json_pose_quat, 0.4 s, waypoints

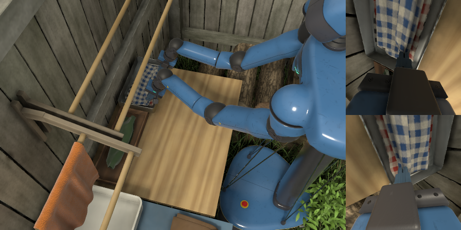R 747 -194 51, 43 6 -90, 89 13 44, 2. L 720 2 52, 43 7 -90, -89 -12 -44, 2. Base. Camera 152 812 1423, 25 -47 -85, -91 -41 -5
{"right": {"position": [0.747, -0.194, 0.051], "rotation": [0.147, 0.638, 0.737, 0.169], "gripper": 0.002}, "left": {"position": [0.720, 0.002, 0.052], "rotation": [0.172, -0.734, 0.641, -0.146], "gripper": 0.002}, "base": [0.000, 0.000, 0.000]}

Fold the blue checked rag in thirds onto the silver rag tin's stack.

{"right": {"position": [0.746, -0.194, 0.051], "gripper": 0.017}, "left": {"position": [0.719, 0.002, 0.052], "rotation": [0.168, -0.735, 0.640, -0.148], "gripper": 0.017}}
